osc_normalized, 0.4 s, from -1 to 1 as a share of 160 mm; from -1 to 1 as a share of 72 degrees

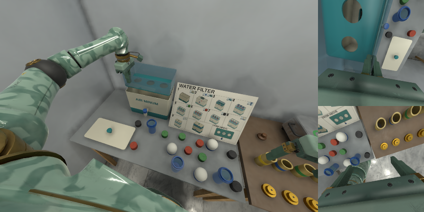R 385 -318 270, 0 0 -100, 0 -100 0, 110. L 545 403 281, 0 0 -100, -100 -10 0, 4. Base. Head 24 48. Camera 137 32 639, 61 27 -74, 41 -91 0

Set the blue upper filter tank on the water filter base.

[0.000, 0.000, 0.000, 0.000, 0.000, 0.000, -1.00, -0.081, 0.002, -0.146, -0.025, -0.008, 0.017, 1.00, 0.000, 0.000, 0.000, 0.000, 0.000]
